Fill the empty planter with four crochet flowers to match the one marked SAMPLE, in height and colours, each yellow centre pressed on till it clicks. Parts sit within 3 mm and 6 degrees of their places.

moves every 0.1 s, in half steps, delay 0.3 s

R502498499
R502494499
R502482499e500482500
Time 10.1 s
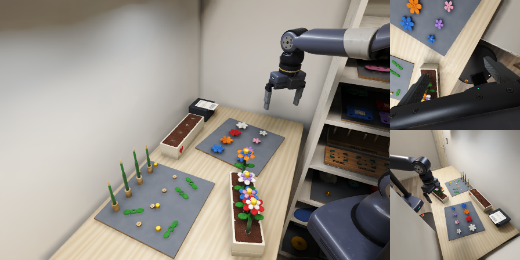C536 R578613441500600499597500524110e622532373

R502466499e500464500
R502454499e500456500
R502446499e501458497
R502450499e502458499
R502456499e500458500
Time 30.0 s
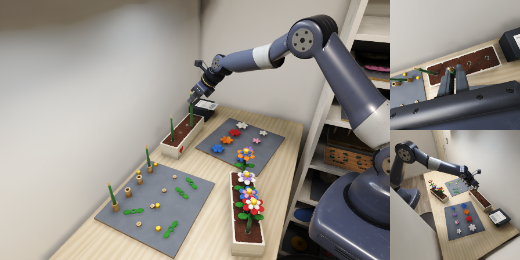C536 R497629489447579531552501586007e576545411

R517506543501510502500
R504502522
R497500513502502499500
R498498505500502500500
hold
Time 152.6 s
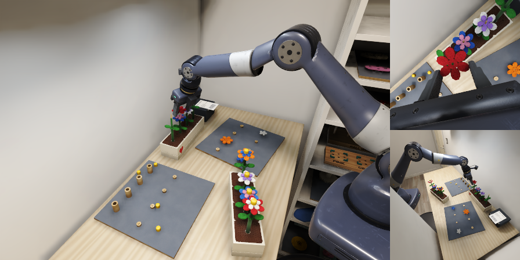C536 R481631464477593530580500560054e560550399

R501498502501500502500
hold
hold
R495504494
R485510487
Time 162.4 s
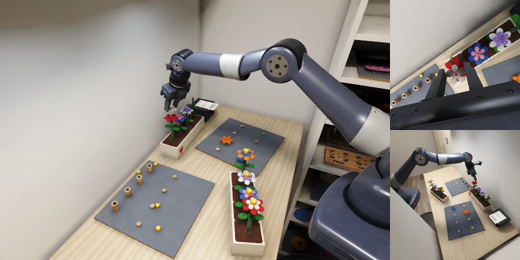C536 R473628466473593526569500572037e556557401

R504500500
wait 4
R504498500
hold
hold
hold
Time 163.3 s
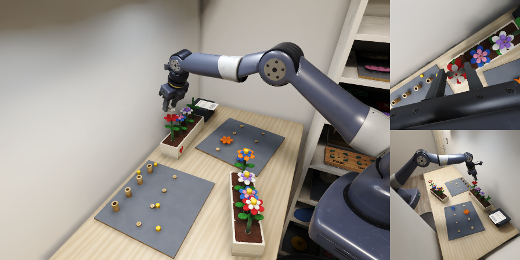C536 R473628466473593526568500573037e556559402

R503512501
R503526501
R503528501500498500500
R502518499
R502514499
R502514499
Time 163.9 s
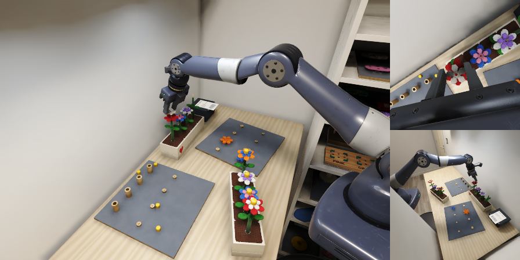C536 R473632466473593525568500573037e555560402

R502514499
R504510498
R504506498
hold
R503498501
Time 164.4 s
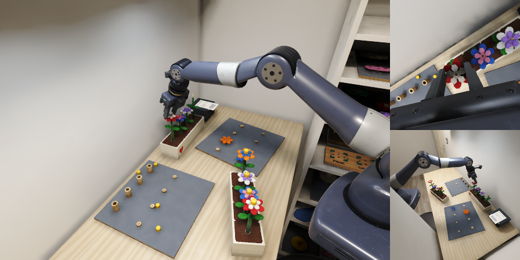C536 R472637466473593525568500573037e555561402

hold
hold
R502498499500500500510
R502498499500500500508
hold
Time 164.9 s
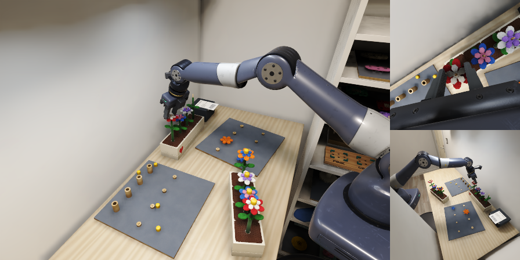C536 R473637466473593525568500573037e555562403

hold
R508494498
R522480491501498502500
R544468485501494502500
R574478487502486504500
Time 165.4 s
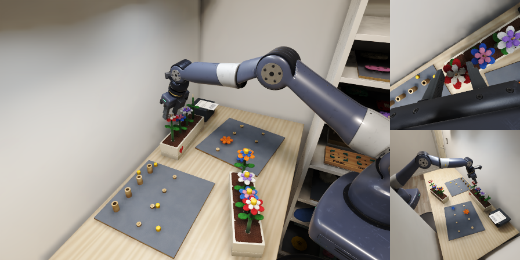C536 R473637466473593525568500573045e555561402

R597502498502480504520
R606524510502476504500
R603538518502476504500
R598548522502476504500
R598554525502476504500
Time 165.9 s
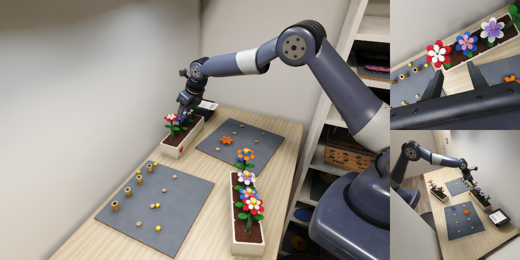C536 R493635465466591523557501582057e568543401

R592556528503476505500
R588560528502476504500
R588564528502476504500
R583566528502476504500
R582570530503474505500
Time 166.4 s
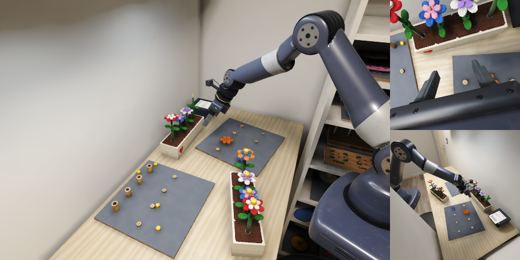C536 R517650472458589516537501593065e580542411

R577574529502474504500
R561566523504480503500
R544558516504484503500
R524538508501490502500
R510518502500494500500
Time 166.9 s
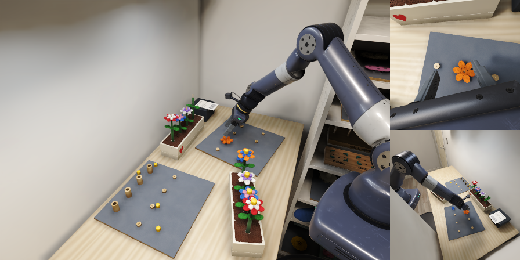C536 R537669480451587507516501599065e589554425

R504504498
hold
hold
hold
hold
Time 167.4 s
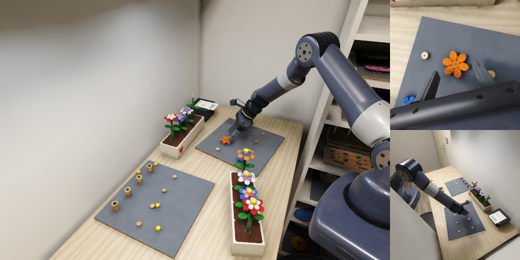C536 R541675481451587505510500599065e590558429

hold
R499498498
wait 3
R499520498501502502500
R499540498501504502496
R499542498500504500500
R500526500
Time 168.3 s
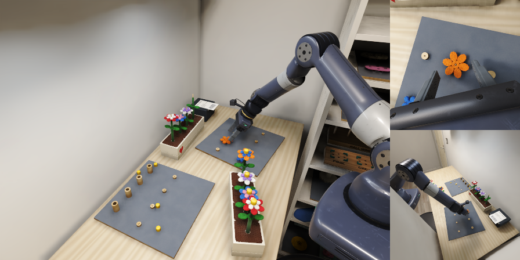C536 R540675481450587505511500599065e590559429

R502514499
R502506499
hold
R502502499500500500496
hold
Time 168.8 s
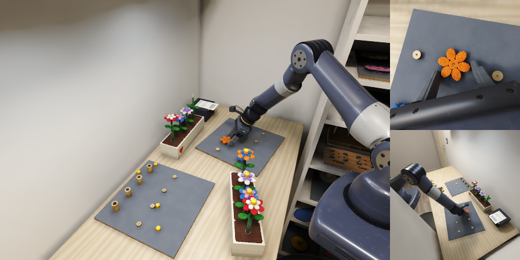C536 R540683481450586506513500599061e589564431

R502502499502500499496
hold
R502502499502500499496
hold
R502502499500500500496
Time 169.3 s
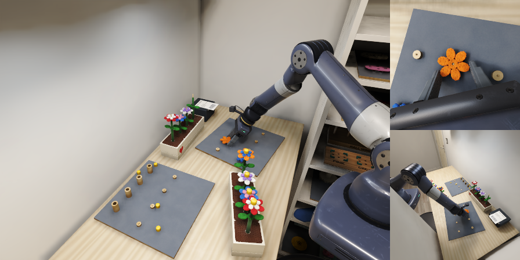C536 R540683481450587506513500599055e589564431

R502502499500500500505
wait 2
R498474501502502499490
R491442504502506499500
R474414515500518500500
R457406526500530500500
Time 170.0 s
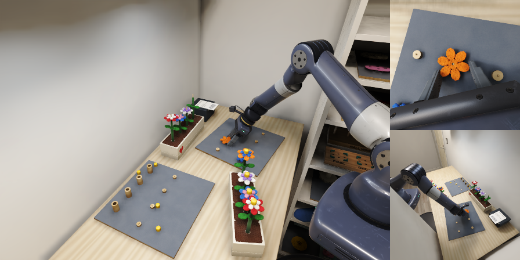C536 R540683481450586506513501599054e589563430

R447406533500536500500
R442406536501538502500
R438410538501538502500
R437412539501538502500
R436414541501538502500
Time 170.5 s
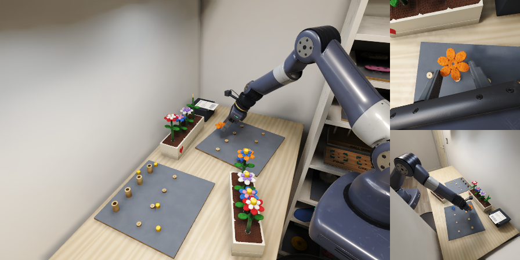C536 R530660487454587518536500593054e585550421

R435418544499538503500
R434426547498538501500
R432432547500536500500
R436448546501532502500
R449468541501526502500
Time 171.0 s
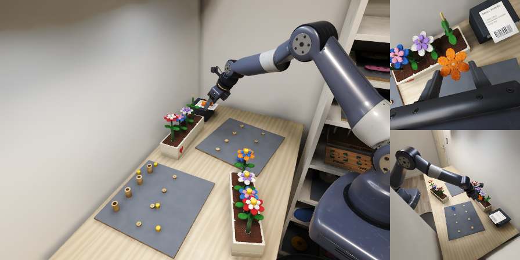C536 R513638499462587532566500576054e577551417

R471488528501516502500
R487498513501508502500
hold
hold
hold
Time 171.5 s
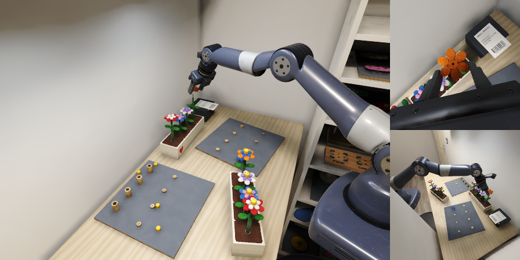C536 R499629509471587540581500558054e569566420

R502514499
R503530501
R503532501500502500500
R502522499
R501520497
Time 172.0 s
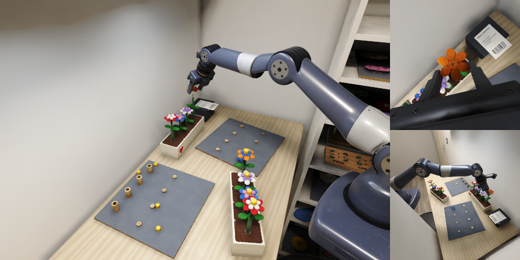C536 R499631509471587540582500558054e568568420

R502522499
R502520499
R502514499
R502506499
hold
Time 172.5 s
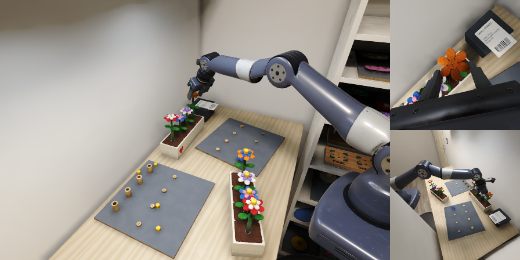C536 R499638510471587541582500557054e568570421

hold
R504498498500500500510
R502498499500500500508
R502498499
hold
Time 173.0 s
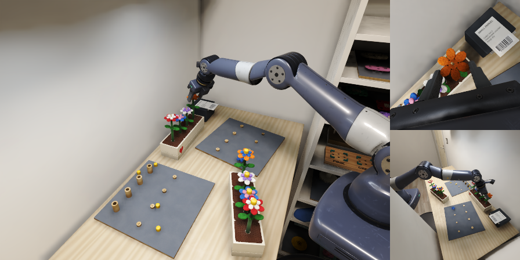C536 R499640510471587541582500557055e568571421

R508492489500498500500
R518484473500494500500
R533482454501484502500
R546488436501472502500
R554496428501464502485
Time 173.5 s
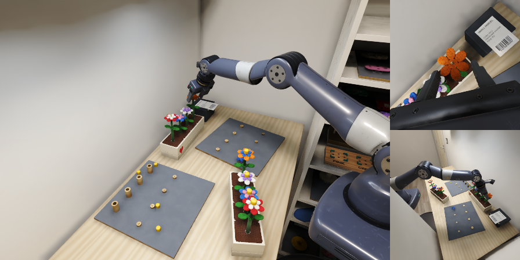C536 R500639508471587540581500558062e569565419

R554504426501460502500
R555512428500460500500
R554518426500462500500
R554524428498462501500
R554528430498460501500
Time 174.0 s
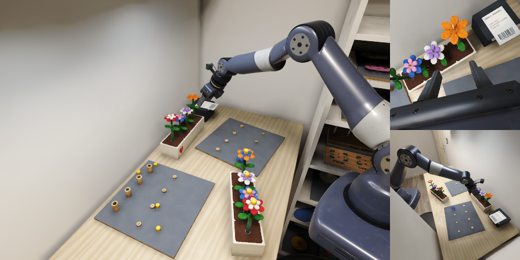C536 R512638491459585531561501579048e580543413

R554530433501460502500
R554534433501460502500
R554540433500460500500
R551542436500460500500
R549546437501460502500
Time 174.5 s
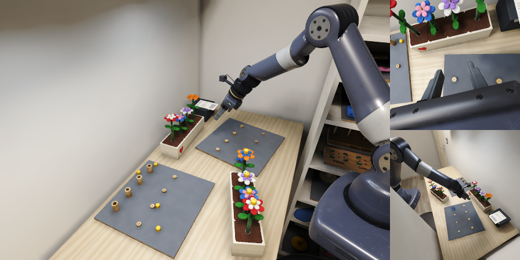C536 R526645472449584515529501596047e588536411

R550550439501460502500
R547554443501460502500
R546560445499460503500
R538558454498464501500
R527550469500470500500
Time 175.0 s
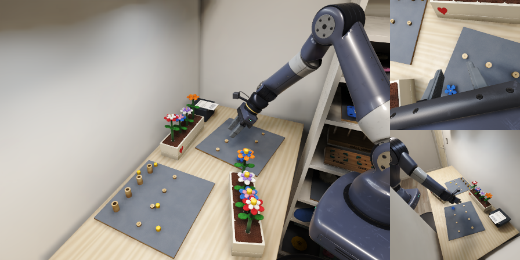C536 R539658455445584496493500600047e592539416

R517538480500478500500
R509522491500490500500
R503510496500496500500
hold
hold
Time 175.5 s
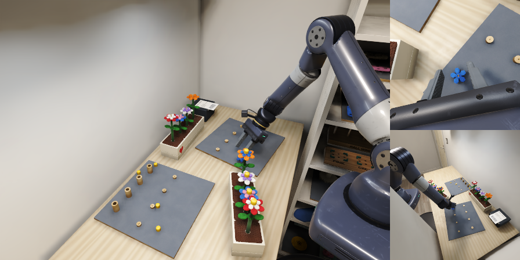C536 R547671446447583481467501594047e592547423

hold
R502526499502506499500
R500550500502512499495
R502546499500510500500
R502524499
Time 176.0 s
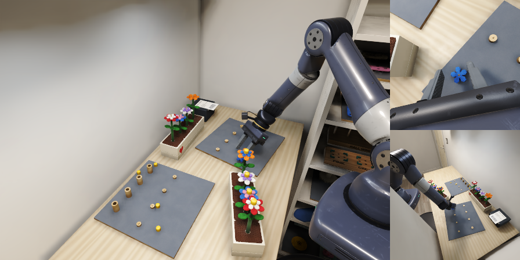C536 R547674446447583482467500595047e592549424

R502510499
hold
hold
R502498499500500500496
hold
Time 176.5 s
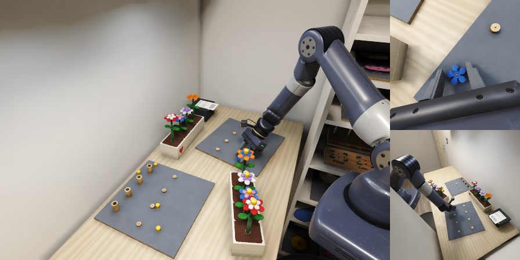C536 R547681447447583484472500596042e591554426

R502498499501500502496
hold
R502500499500500500496
R500500500500500500505
R499498498500500500500
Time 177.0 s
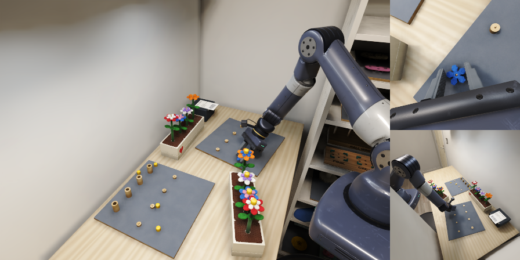C536 R547681447446583484472500596038e591554426

hold
hold
R499474503500500500490
R492446511500504500500
R476428532500516500500
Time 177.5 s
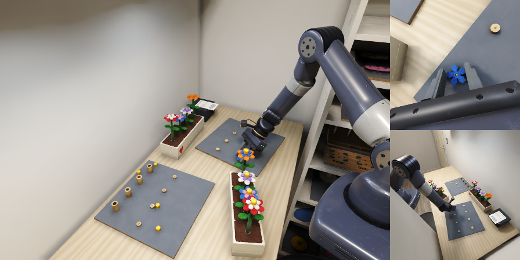C536 R547681447446583484472500596037e591554426

R458422555500530500500
R447424569500536500500
R446428574501536502500
R445432577501538502500
R441432579501538502500
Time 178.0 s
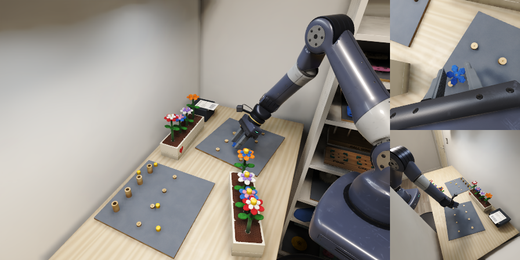C536 R538663457445583494490500599037e591543419

R442438576501538502500
R441438579501538502500
R441440579501538502500
R439444580501536502500
R437444581501538502500
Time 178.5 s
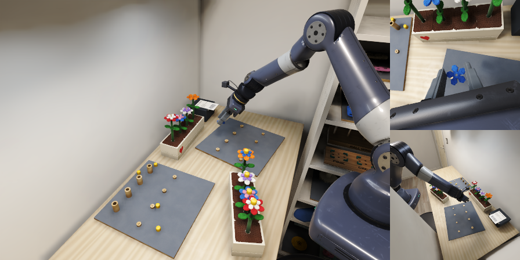C536 R523646479446583513524500597037e586542415

R438446582501538502500
R438450582501538502500
R439458580500536500500
R447472569500530500500
R458484555501524502500
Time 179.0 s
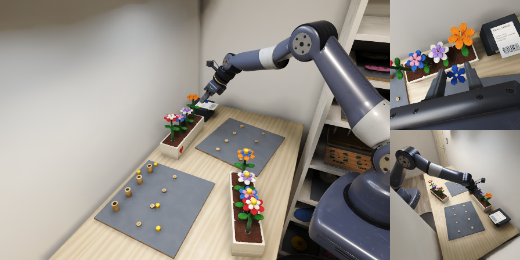C536 R506632501454583531556500583037e577552418

R474494533502516504500
R488500513501508502500
R497500504
hold
hold
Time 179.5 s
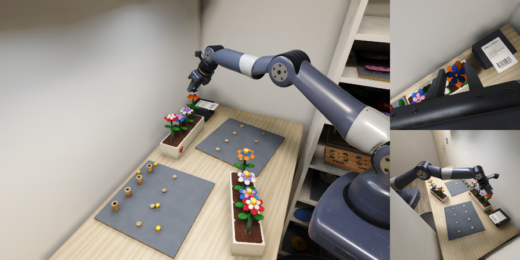C536 R496629513460583539570500571037e570571423

hold
R502506499
R502516499
R502520499
R502518499
R502516499
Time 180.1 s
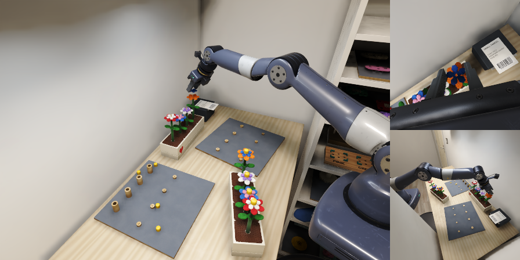C536 R496630513460583539571500571037e570573423

R501516497
R501512497
R502510499
hold
hold
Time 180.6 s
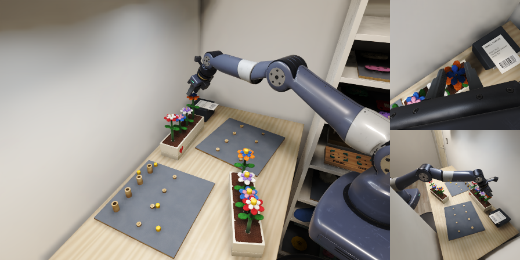C536 R496635513460583539571500571037e569574423

hold
R502498499500500500510
R502498499500500500508
hold
hold
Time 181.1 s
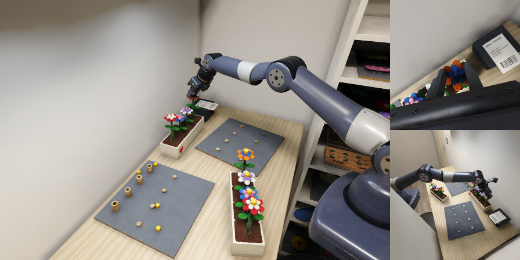C536 R496636514460583539571500571037e569575424

R506492495
R512482487
R519476466502496499500
R526484436501488497500
R529496410498484496476
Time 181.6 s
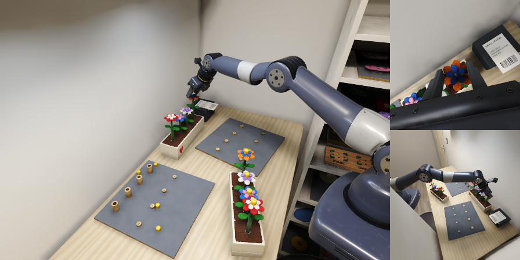C536 R496636513460583539571500571045e570571423

R520510396498482496500
R509524388498480496500
R499534386496480496500
R494538389496480496500
R486540393498480496500
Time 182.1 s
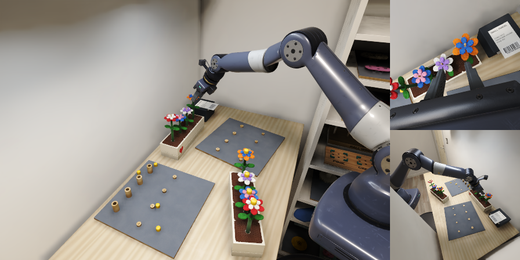C536 R501635492457584534561499579030e574547412

R481544395498480496500
R474548399498480496500
R466550405498480496500
R458554407497480495500
R449556416497480495500
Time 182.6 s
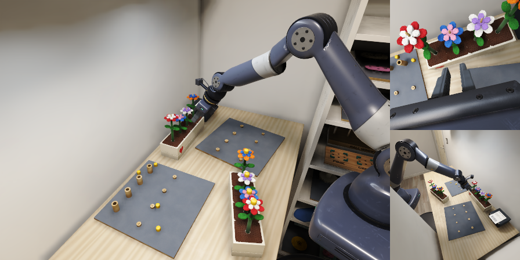C536 R497646463455586524545498589021e570542402

R438558426498480496500
R429558439497480499500
R418556456496480497500
R410554476498480496500
R406548500499480498500
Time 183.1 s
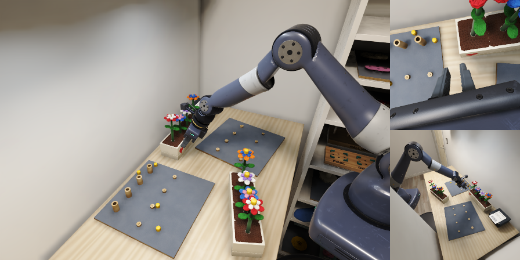C536 R483662441455588515528498596021e557552397

R411540515499482498500
R436524519499486498500
R462512517500490500500
R480502514
R491502509
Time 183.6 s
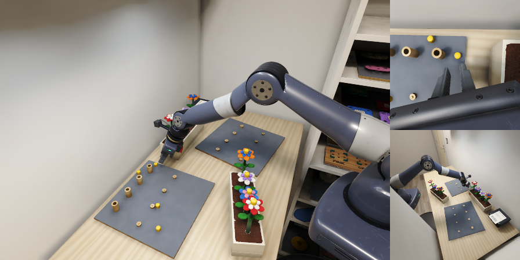C536 R459675438456590505511500599021e546579399

R497498504500500500500
R501498502
hold
hold
hold
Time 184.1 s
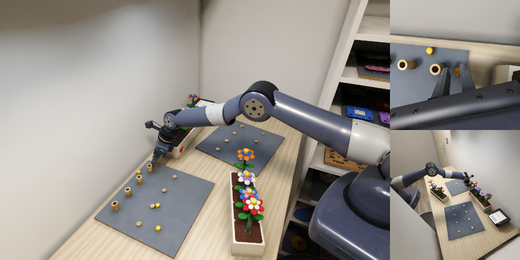C536 R455676441457590503507500600021e545585400

hold
hold
R503496501
hold
R503498501
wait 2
R504510500
R504526500
R504532500
R503522501
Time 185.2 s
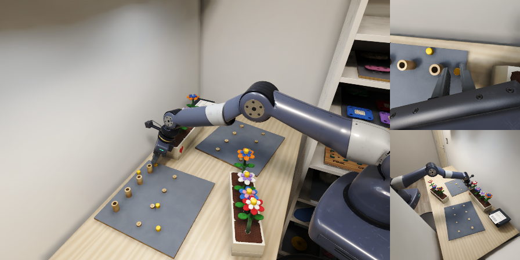C536 R455677441456590503507500600021e545586400

R503510501
R502504499
hold
R502498499
R503498501500500500496
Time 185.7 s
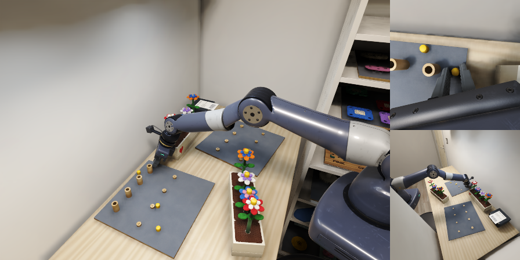C536 R455683441457590503507500600021e545590400

hold
hold
R502496499499500503496
hold
R503496501500500500496
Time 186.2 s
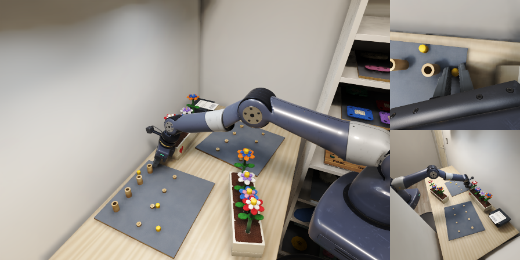C536 R455683441457590503507500600017e545590400

hold
R504498498500500500496
hold
R502498499500500500505
hold
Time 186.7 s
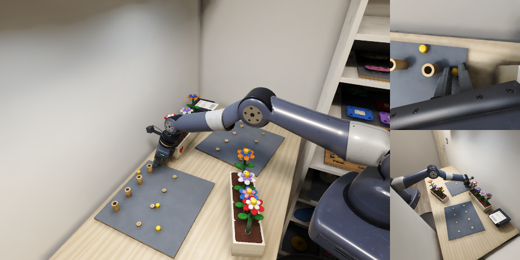C536 R455683441456590503507500600015e545590400

hold
hold
R503484501500500500490
R508470498
R536468487500504500500
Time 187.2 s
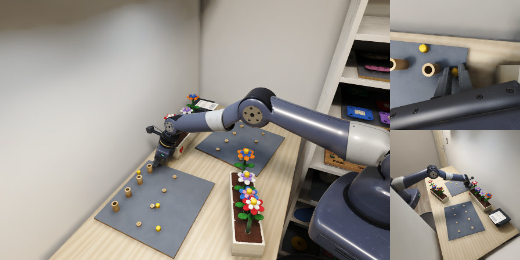C536 R455683441456590503507500600015e545590400

R568476475500506500500
R586466479500508500500
R592450492500512500500
R589436512499514498500
R581426529499514498500
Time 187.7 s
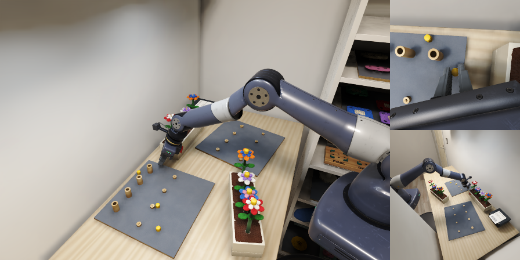C536 R467676438456590505511500599015e549570399

R572420545499514498500
R562418556500516500500
R551418566500516500500
R539420572500514500500
R522428580499514498500
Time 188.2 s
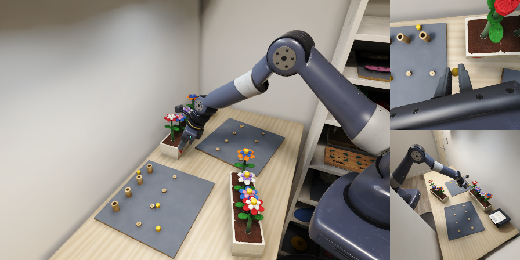C536 R487656446457590511525500597015e562548400

R507434590500516500500
R485454595500516500500
R460476594500514500500
R453496575500512500500
R464506545501508502500
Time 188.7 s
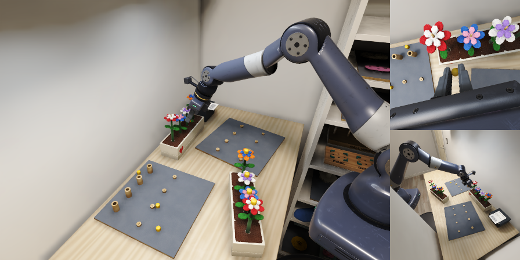C536 R490638469460590516538500592015e568547406

R478506522504504503500
R487504511503502501500
R493502504
hold
R500498500
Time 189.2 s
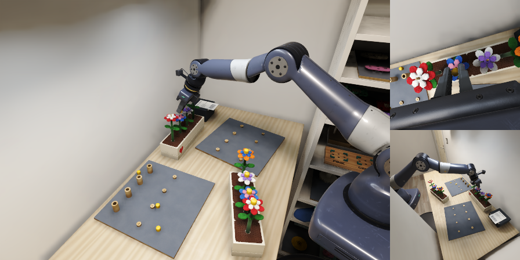C536 R482639481461590519544500590015e562562412

hold
hold
R502506499
R502514499
R504516498
